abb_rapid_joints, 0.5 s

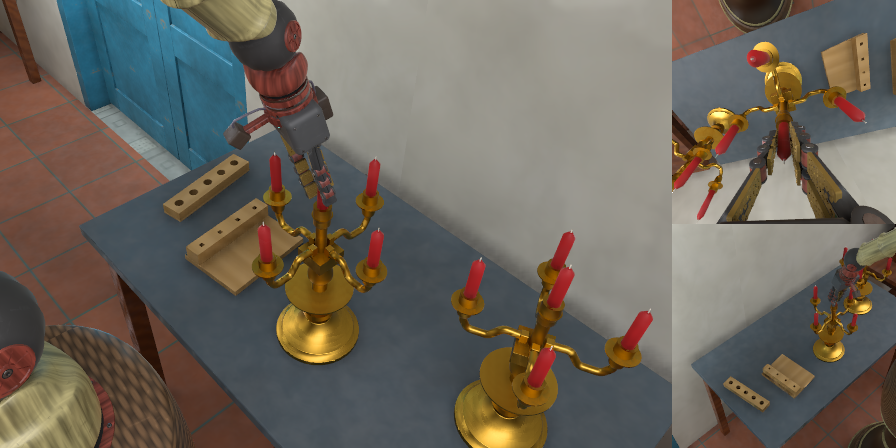R joints -14 -9 34 112 -16 28 37, 515 86 1095, 30 -6 -95, 18 98 0, 20. Torso joints 294. Base. Camera 64 -450 1700, 48 53 -70, 77 -64 4
MoveAbsJ [-14.1,-9.2,34.2,111.5,-15.8,28.1,37.2], vmax, fine, tool0;
g_MoveTo 19.5;
Set_torso [294.4];
Set_base [0.0,0.0,0.0];

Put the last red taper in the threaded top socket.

MoveAbsJ [-14.1,-9.1,34.1,111.4,-15.8,28.3,37.2], vmax, fine, tool0;
g_MoveTo 30.7;
Set_base [-0.1,0.0,0.0];
